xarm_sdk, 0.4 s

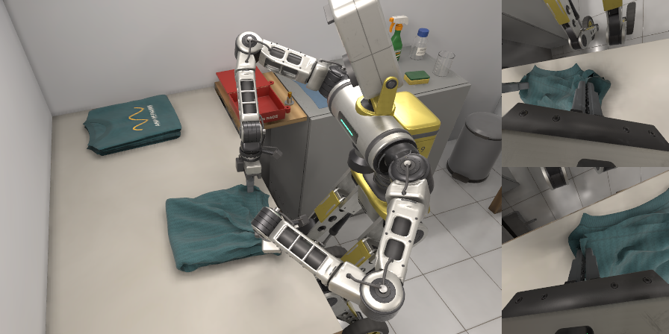R 364 -103 816, 6 13 -99, 6 99 14, 4. L 348 124 837, -26 -42 -87, 24 84 -48, 3. Base. Camera 585 779 1748, -18 -71 -68, -97 25 -1
right.set_servo_cartesian([363.9, -102.9, 815.7, 172.0, 3.0, 176.2])
right.set_gripper_position(33)
left.set_servo_cartesian([347.8, 124.4, 836.9, -151.2, -6.8, 160.4])
left.set_gripper_position(22)
base.move(0.0, 0.0, 0.0)

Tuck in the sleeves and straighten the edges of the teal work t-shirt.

right.set_servo_cartesian([368.0, -106.6, 847.5, 166.4, 2.9, 176.8])
right.set_gripper_position(0)
left.set_servo_cartesian([350.2, 127.2, 863.5, -150.0, -2.9, 164.8])
left.set_gripper_position(45)
